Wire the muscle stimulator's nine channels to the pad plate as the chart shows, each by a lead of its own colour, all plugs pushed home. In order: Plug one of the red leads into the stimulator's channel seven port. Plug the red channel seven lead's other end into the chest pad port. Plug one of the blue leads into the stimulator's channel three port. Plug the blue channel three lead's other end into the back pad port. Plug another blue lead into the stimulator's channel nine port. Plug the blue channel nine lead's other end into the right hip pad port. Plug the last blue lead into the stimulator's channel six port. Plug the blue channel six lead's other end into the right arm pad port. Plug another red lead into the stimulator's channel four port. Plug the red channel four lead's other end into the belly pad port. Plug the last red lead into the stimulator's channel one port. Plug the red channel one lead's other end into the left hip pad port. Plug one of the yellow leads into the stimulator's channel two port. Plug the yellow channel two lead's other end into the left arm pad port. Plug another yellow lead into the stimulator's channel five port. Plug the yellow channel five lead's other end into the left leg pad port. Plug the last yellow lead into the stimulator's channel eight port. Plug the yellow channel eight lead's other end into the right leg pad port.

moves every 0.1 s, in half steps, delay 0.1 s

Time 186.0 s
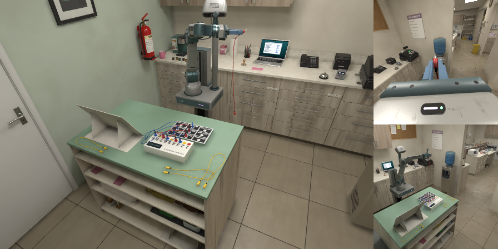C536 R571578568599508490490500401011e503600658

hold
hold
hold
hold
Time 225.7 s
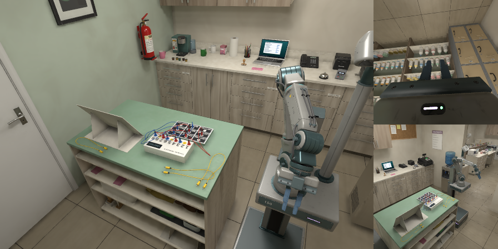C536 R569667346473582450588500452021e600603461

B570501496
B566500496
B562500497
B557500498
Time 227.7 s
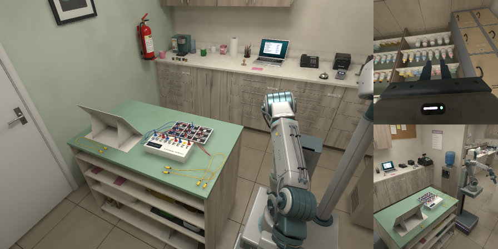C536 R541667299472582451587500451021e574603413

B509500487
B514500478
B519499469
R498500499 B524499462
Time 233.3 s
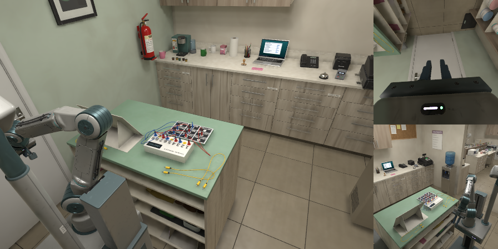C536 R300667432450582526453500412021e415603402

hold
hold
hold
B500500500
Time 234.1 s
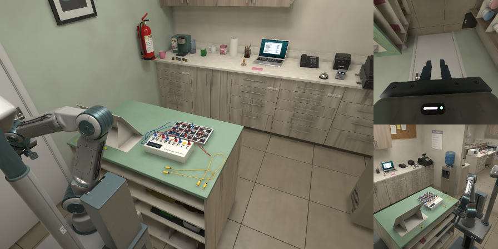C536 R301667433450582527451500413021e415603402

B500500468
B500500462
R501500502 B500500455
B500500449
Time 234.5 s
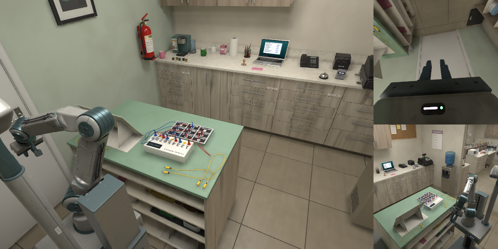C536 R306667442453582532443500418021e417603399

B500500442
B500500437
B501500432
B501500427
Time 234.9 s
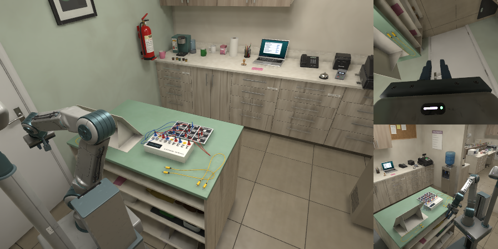C536 R317667455460582540430500429021e419603394

B501500422
B500500417
B500500415
B500500412
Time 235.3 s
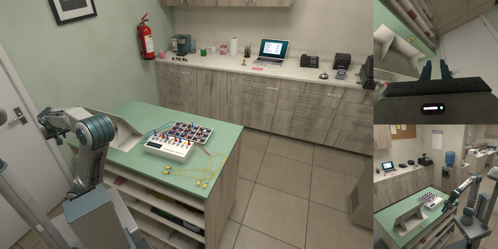C536 R334667469469582548416500446021e420603387

B501500410
B501500407
R502500501 B501500406
B500500406
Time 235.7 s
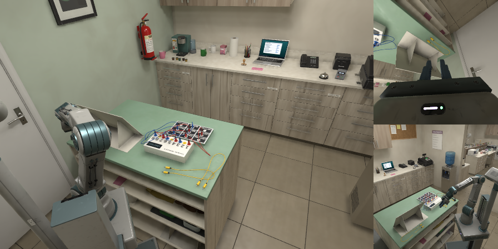C536 R357667480482582554405500469021e419603379

B500500407
B500500408
B501500409
B501500411
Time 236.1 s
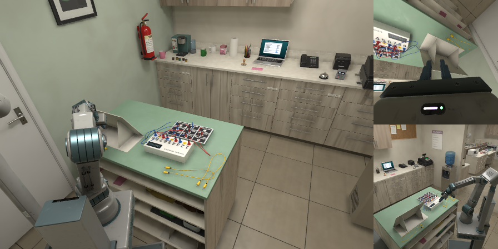C536 R382667485496582556400500494021e417603371

B500500414
B500500417
B500500421
B501500426
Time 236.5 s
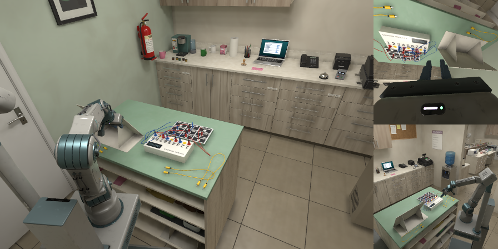C536 R405667483509582556401500517021e413603365

R499500502 B501500431
B500500437
B500500442
R498500499 B500500449
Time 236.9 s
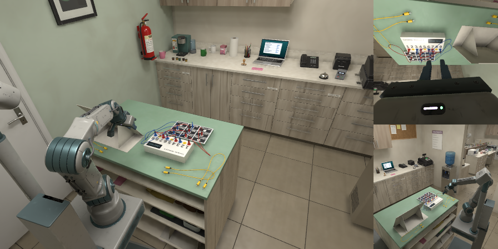C536 R423667479519582553406500534021e409603361

B501501455
B500501462
B500501469
B500501476
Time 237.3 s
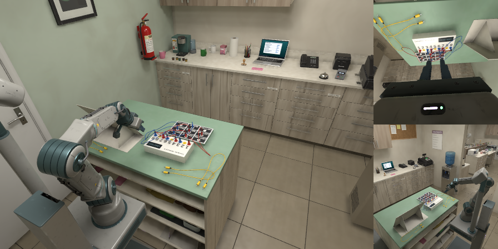C536 R433667474525582551411500545021e406603359

B500501484
R499500502 B500501491
B505501497
B517501500
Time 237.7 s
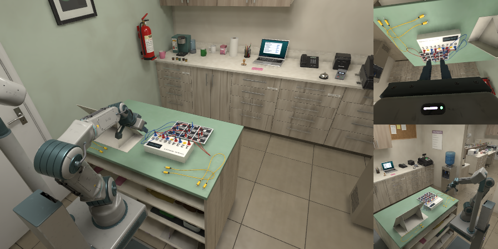C536 R435667473527582550412500547021e405603359

B534501499
B547500495
B553500492
B548500493
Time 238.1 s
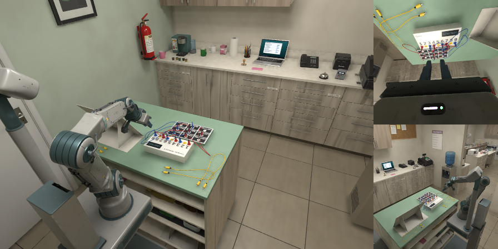C536 R443667488526582550412500547021e413603373

B536500495
B518500494
hold
hold
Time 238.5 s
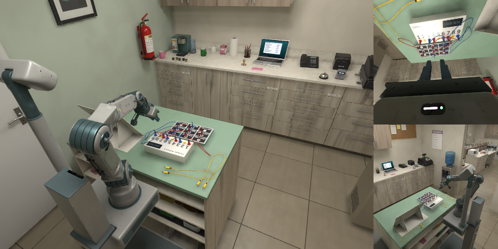C536 R448667496527583550412500548021e417603382

hold
hold
hold
hold
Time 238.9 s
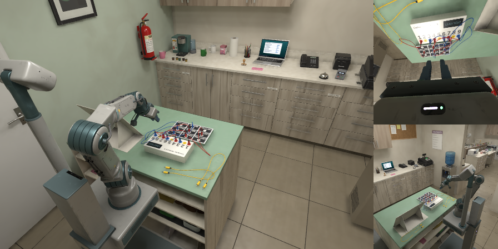C536 R448667496527582550412500548021e417603381

hold
hold
hold
R520520487487502501500
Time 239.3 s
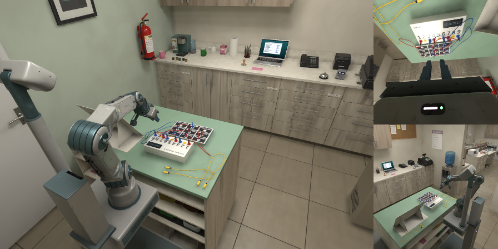C536 R448667496527582550412500548021e417603381

R541542474473504501500
R563566462456506502500
R573578454447508504500
R579584447443508509500
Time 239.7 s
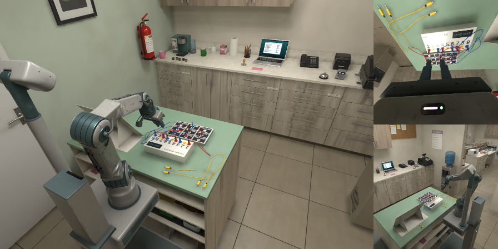C536 R458679489526593526414511549021e417598393

R579584447442508515500
R577578449445506518500
R573572454450504517500
R573568454455506521500e486518704
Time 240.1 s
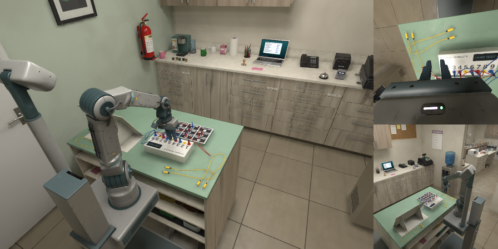C536 R474695478515598489414518547021e414594427

R576568453457508521500
R581572450458508525500
R586576445459508528500
R591580442460508530500
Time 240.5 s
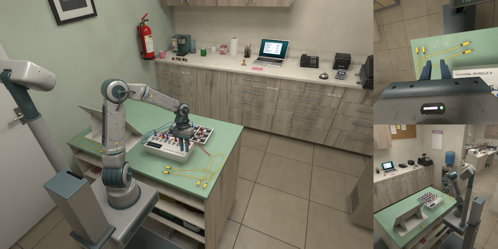C536 R489709468496592460413516547021e423606465

R591586442461508535500
R585592447463506535500
R578598451467508534500
R568596457473508530500
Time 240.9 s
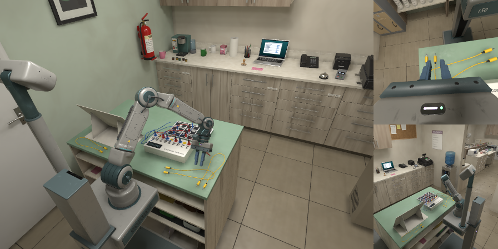C536 R506727457472575440413506549021e450632485

R553584467481506524500
R533562478487502517500
R515532490
hold
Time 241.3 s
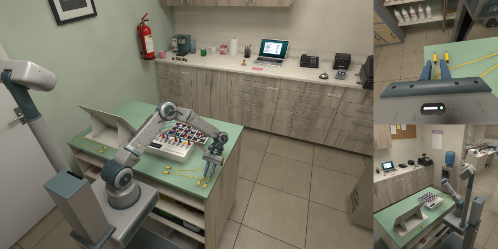C536 R514740452460564434414500551021e465651487

hold
hold
R490508485500502500500
R482516468
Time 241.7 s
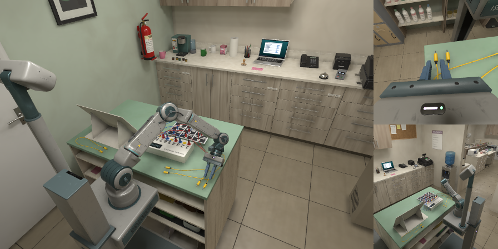C536 R513741451461564434414500551021e465650487

R477522462
R483524470
R490526483e500512506
R496526491
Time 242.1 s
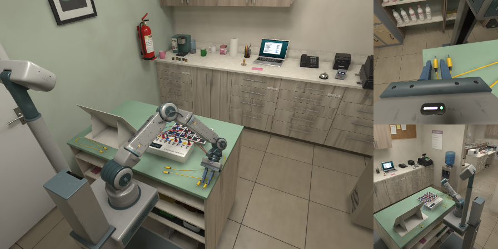C536 R510745445460564434414500552021e466651487

R499518498
hold
hold
R499500502500500500478
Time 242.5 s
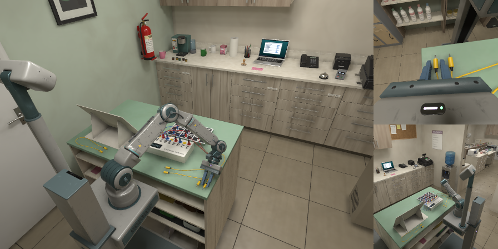C536 R510748444460564434414500552021e466652487

hold
hold
hold
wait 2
R497462510503500497500
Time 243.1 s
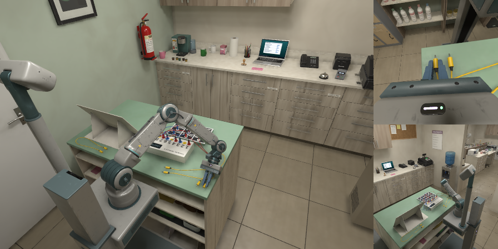C536 R510748445460564434414500552011e466652487

R494424523506502493500
R491392541510510486500
R490386551512520480500
R494380565515528475500e445416474
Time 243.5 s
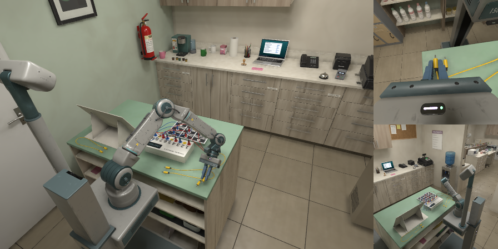C536 R508732450462570439417503555011e457637484

R493378571520532474500e446422470
R492378574524536475500
R490378572525540478500
R489376568528544481500
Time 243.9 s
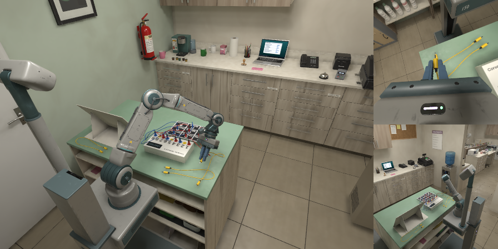C536 R507708465465584458433508573011e447622477

R485376562532548484500
R482384551532550488500
R480394542533550495500
R482402534533550501500e473462449
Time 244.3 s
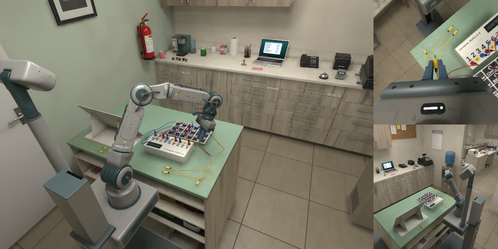C536 R504684476466593488461497592011e439610465

R481408530534550505500
R478410527533548509500
R477408523532548513500
R478408521532546519500
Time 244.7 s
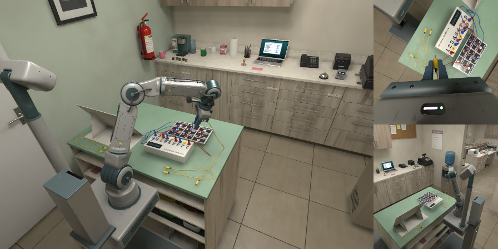C536 R500665483464591521494475597011e434604454

R476408518533544524500
R474410518533542530500
R474408518533540532500
R473408523531536536500
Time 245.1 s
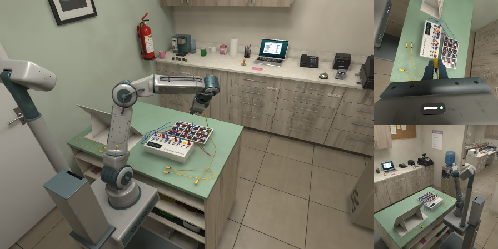C536 R496647487461576552529456585011e430599445

R469406529528534539500
R462406539527530545500
R456404546526524547500
R448408558525518551500
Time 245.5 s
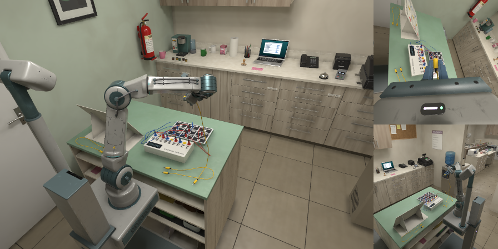C536 R489628493458552574559454566011e426597438

R444416567522514554500
R442428575516504554500
R442440579511496551500
R443454584505490543500e498506531
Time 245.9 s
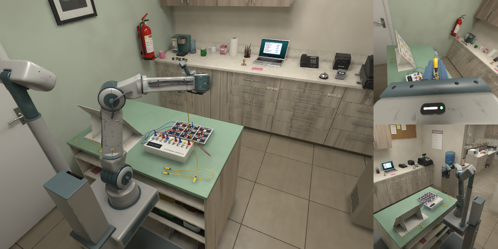C536 R478612507450525583577470556011e423596436

R441464585502486536500
R439468585499484527500
R440472587498484520500
R440474587498484516500
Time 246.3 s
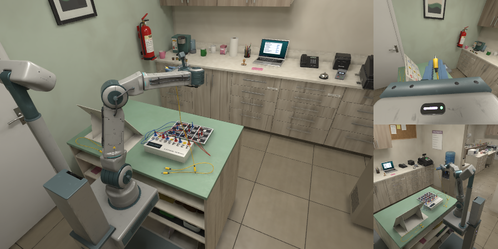C536 R467604524438511577576488563011e423598444

R440476587498486514500
R439474585499488512500
R441472585501490511500
R438472587502492509500
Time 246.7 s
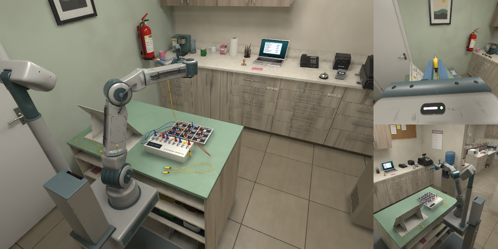C536 R455599542429506571571495571011e423600452

R440474587502496509500e489512540
R440474587502502509500e483512537
R440474587502506507500
R440472587504508507500
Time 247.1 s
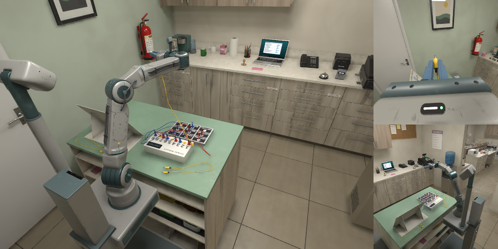C536 R443594560428501569569499572011e421603460

R440472587504512507500
R440472587506516508500
R441474585507518506500
R442474588507520506500
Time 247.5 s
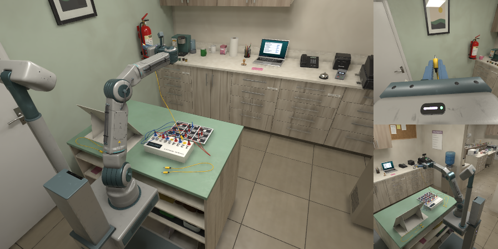C536 R431589578433496575575500567011e417605465

R442474588507520506500e467512528
R442472588509522507500e464514531
R440474587509524505500e466518534
R442474588509526505500e469522537
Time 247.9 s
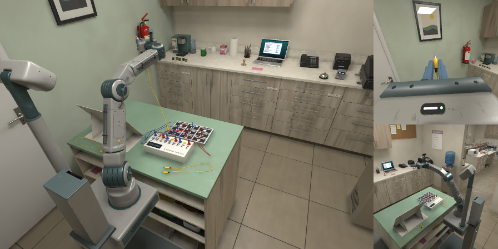C536 R419583596444489582583500556011e411608472

R445474584509524505500e470528541
R453478572507522504500e474528541
R466484555505518504500e480526534
R481490530e488516520
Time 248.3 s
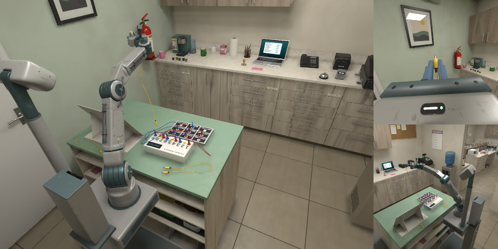C536 R409579612457484589590500543011e406614480

hold
R502498501
R502498499502500501500
hold
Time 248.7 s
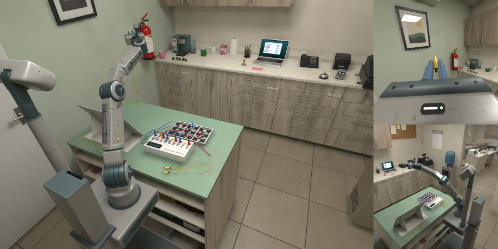C536 R407578614460483590591500541011e405614481

hold
hold
R501500498
hold
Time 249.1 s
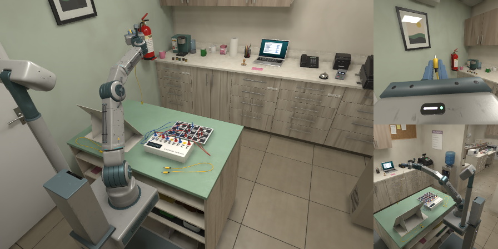C536 R407578614460482590591500540011e405614481

hold
hold
hold
hold
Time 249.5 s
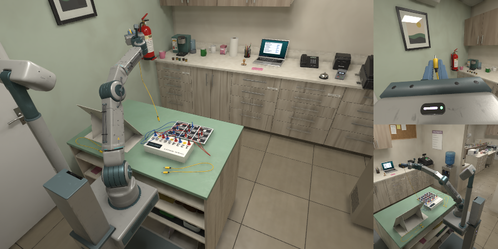C536 R407578614460482590591500540011e405614481

hold
hold
hold
hold
